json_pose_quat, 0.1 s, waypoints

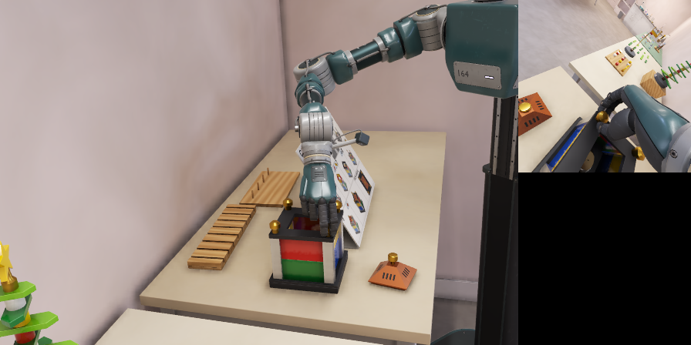R 585 28 158, 0 0 -100, 58 82 0, 16, tips 13 32 124, 25 63 125, 6 64 125, -10 42 57, -22 42 51. Base. Camera 1222 891 714, -45 -81 -36, -85 51 -9
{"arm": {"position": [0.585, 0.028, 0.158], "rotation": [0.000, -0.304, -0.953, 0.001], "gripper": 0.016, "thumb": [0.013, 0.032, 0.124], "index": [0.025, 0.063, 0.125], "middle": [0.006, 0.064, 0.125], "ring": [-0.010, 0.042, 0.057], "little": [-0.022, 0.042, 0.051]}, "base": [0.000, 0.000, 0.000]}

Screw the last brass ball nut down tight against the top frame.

{"arm": {"position": [0.586, 0.030, 0.160], "rotation": [0.000, -0.539, -0.842, 0.000], "gripper": 0.001, "thumb": [0.019, 0.054, 0.116], "index": [0.022, 0.053, 0.122], "middle": [0.005, 0.053, 0.121], "ring": [-0.010, 0.042, 0.056], "little": [-0.021, 0.040, 0.053]}}
